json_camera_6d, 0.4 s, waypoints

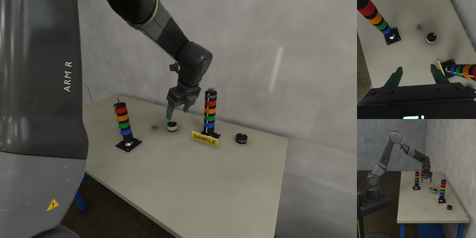R -4 -24 634, -24 64 73, 76 -35 56, 75. Camera 481, -4 -87 -49
{"arm": {"position": [-0.004, -0.024, 0.634], "rotation": [-0.610, -0.684, 0.400, 0.755, -0.348, 0.556], "gripper": 0.075}}

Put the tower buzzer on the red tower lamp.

{"arm": {"position": [0.139, 0.012, 0.663], "rotation": [-0.242, -0.788, 0.566, 0.968, -0.159, 0.194], "gripper": 0.075}}
